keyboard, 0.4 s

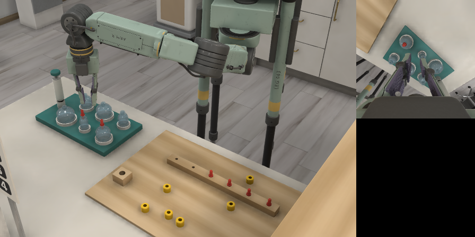R -266 721 1119, 0 100 0, -100 0 -6, 21. Camera 883, 0 58 81, 100 0 0

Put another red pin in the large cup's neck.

> d80 f8 s46
